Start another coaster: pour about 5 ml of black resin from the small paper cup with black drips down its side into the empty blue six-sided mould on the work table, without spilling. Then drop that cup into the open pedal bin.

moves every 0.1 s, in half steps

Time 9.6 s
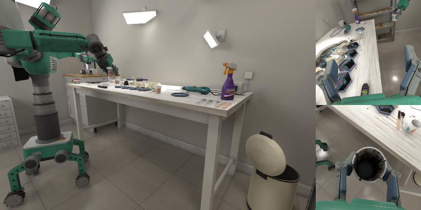C513 R429503475515564575598500480042e347472393 L353479601580519443442498419116e253447692

B501498501
B502493503
L498498500 B504485507
B507477511
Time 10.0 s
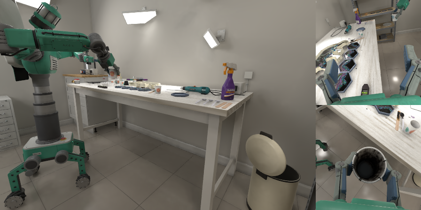C513 R432503475514565575598499482042e350472391 L354479601580519444443498418116e254447690

B510469515
B512462519
B514455522
B516450525
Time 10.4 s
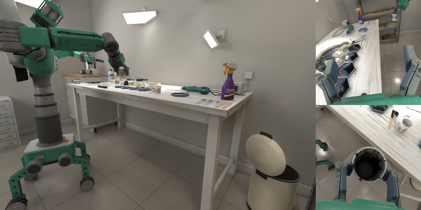C513 R448503471510565576599500487042e369472384 L363479592584519448448498415116e257447676

B518445528
B520441530
B521437531
B522434533
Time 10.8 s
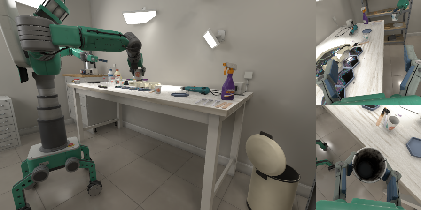C513 R472503468503565576600500496042e400472374 L376479580588519456456498410116e263447656

R500496498 B523432534
B523431534
B523431534
B522432534
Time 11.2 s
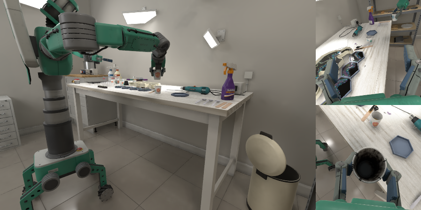C513 R497503466496564576600500505042e437472366 L391479570591519464464498407116e272447633

B522435533
B521438531
B519441529
B518445528
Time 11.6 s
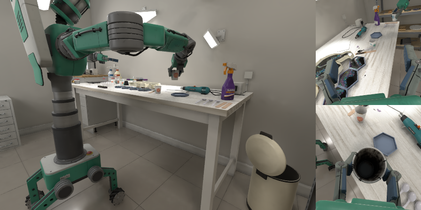C513 R525503468488564576599500516042e472472362 L409479560595519474474498404116e283448612

B516451525
B514457521
B511463518
B509470515
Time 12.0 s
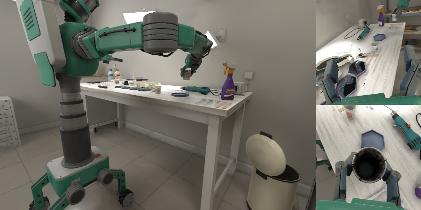C513 R541503470483564575598500522042e497472362 L420479555596519480480498402116e290448598

B507478511
B505486507
hold
hold
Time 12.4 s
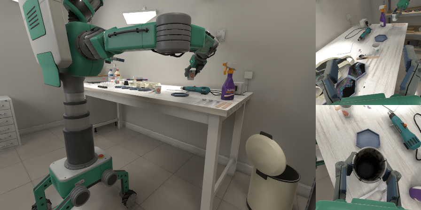C513 R546503471482564574597500523042e506472362 L424479554596519481481498402116e293448594

hold
R496498503498500498500 B500499500
R499506506494500499500
R497516519485500496500
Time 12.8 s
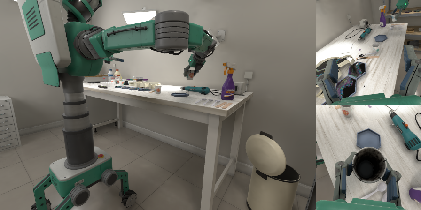C513 R546504472483567572597500523042e506471363 L423479554596519481481498402116e294448594

R493524532477500494500
R487528545470500493500
R484532551466500491500
R482534552466500489500
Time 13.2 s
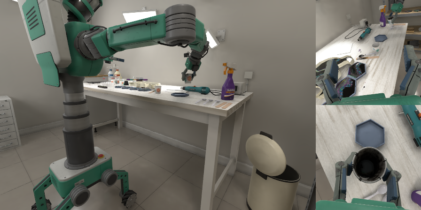C513 R544510481486580558597500524042e513464374 L424479553596519481481498402116e295447594

R482534552466502489500
R484532551466502489500
R486530551464500490500
R487528545464500490500
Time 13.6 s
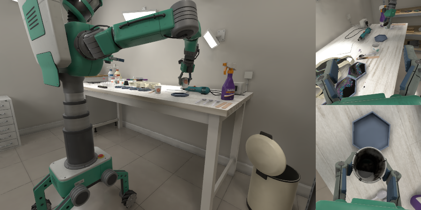C513 R541518492492593535597500523042e519453393 L423479554596519481481498402116e295447594

R486526539466500489500
R489522530466500489500e506476598
R492518524466500489500
R493514517466500491500
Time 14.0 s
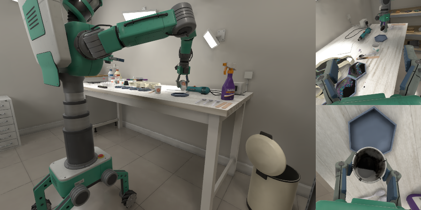C513 R540524499498599510597500523042e521447414 L423479554596519481481498402116e295447594

R492512515466500491500
R494510511464500490500
R495510509464500490500
R495506509466500489500
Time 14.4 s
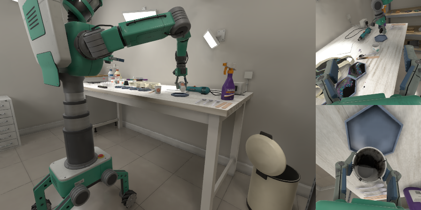C513 R539527502505598481597500523042e519444432 L423479554596519481481498402116e295447594

R495506507466500489500
R497502505464500490500e477514583
R497500505464500492500
R497500505466500491500
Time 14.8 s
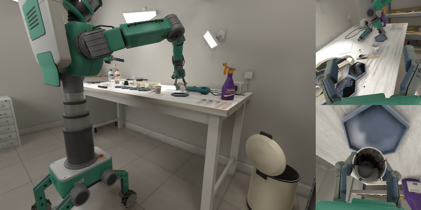C513 R539528504510589456597500523042e515446449 L423479554596519481481498402116e295447594

R496500503466500489500
R496496503464500490500
R497494505466500489500
R497492505468500491500e455524572
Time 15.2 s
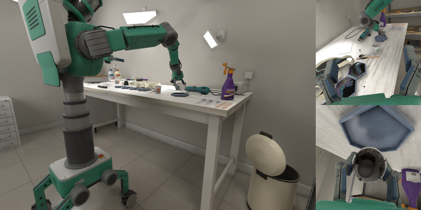C513 R538528505515574435597500523042e508450465 L423479554596519481481498402116e295447594

R498492502472500492500e454520566
R498492500481500495500e465516548
R498494498491500497500e482510525
hold
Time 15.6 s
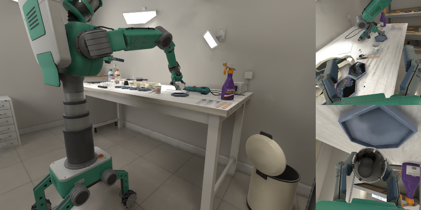C513 R538527505517566427597500523042e502452474 L423479554596519481481498402116e295447594

hold
hold
R500498498
hold
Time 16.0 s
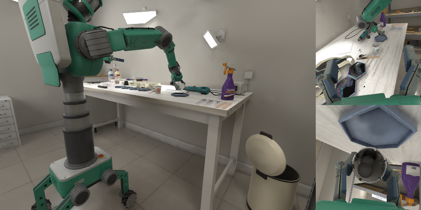C513 R538527505517566427597500523042e501452474 L423479554596519481481498402116e295447594

hold
hold
hold
hold
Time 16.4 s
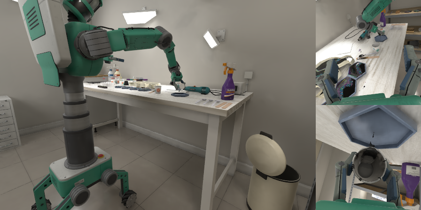C513 R538527505517566427597500523042e501452474 L423479554596519481481498402116e295447594

hold
hold
hold
hold
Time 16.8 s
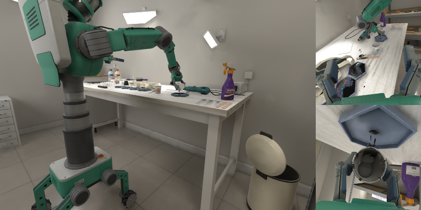C513 R538527505517566427597500523042e501452474 L423479554596519481481498402116e295447594

hold
hold
hold
hold
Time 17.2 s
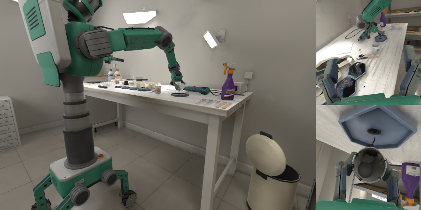C513 R538527505517566427597500523042e501452474 L423479554596519481481498402116e295447594

hold
hold
hold
hold
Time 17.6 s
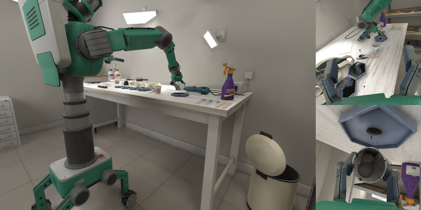C513 R538527505517566427597500523042e501452474 L423479554596519481481498402116e295447594

hold
R501498496
hold
R501498496
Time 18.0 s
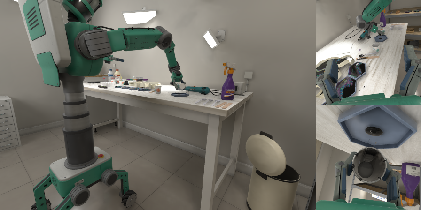C513 R538528505517566427597500523042e502452474 L423479554596519481481498402116e295447594

hold
R499498496
hold
hold
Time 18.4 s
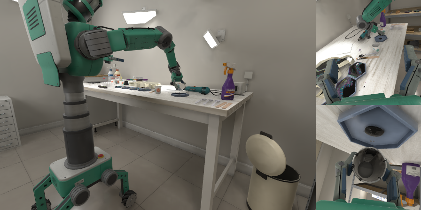C513 R538528505517566427597500523042e502452474 L423479554596519481481498402116e295447594

hold
hold
hold
hold
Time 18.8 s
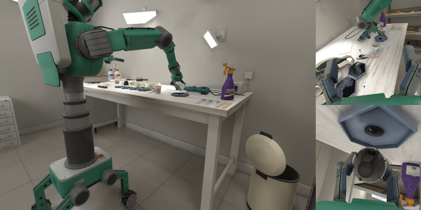C513 R538528505517566427597500523042e502452474 L423479554596519481481498402116e295447594

hold
hold
hold
hold
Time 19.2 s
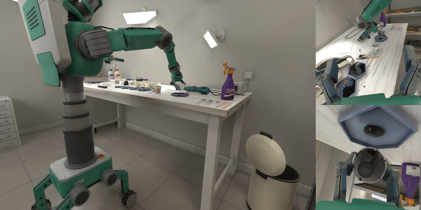C513 R538528505517566427597500523042e502452474 L423479554596519481481498402116e295447594

hold
hold
hold
hold
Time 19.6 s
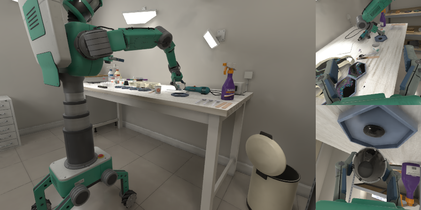C513 R538528505517566427597500523042e502452474 L423479554596519481481498402116e295447594

R501498496504500501500e495496505
R501502494515500504500e499476492
R501502492525498506500
R502502489532500507500
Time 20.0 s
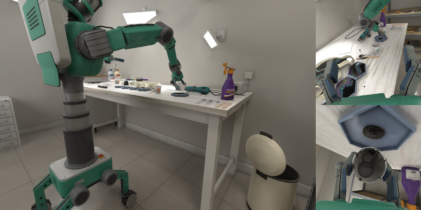C513 R538528504516575436597499524042e502446471 L423479554596519481481498402116e295447594

R505502491534500511500
R503502493536500510500
R501500496536500510500
R500496498536500510500
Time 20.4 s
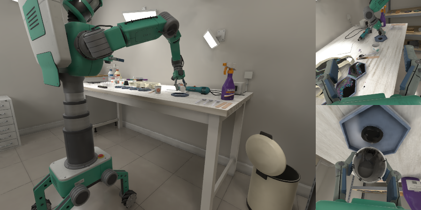C513 R539529504511588454597500523042e508439458 L423479554596519481481498402116e295447594

R500492500536500510500e530490434
R498490500536500508500e527492433
R498490500536500508500e525498433
R498488500536500510500
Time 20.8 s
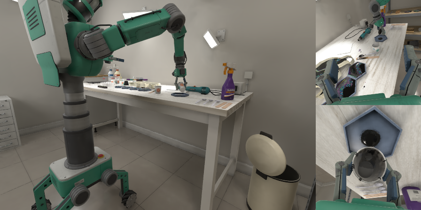C513 R539528504506598479597499524042e514436443 L423479554596519481481498402116e295447594

R500486498536500510500
R500486498534500511500
R500484498534500511500
R500484498536500508500
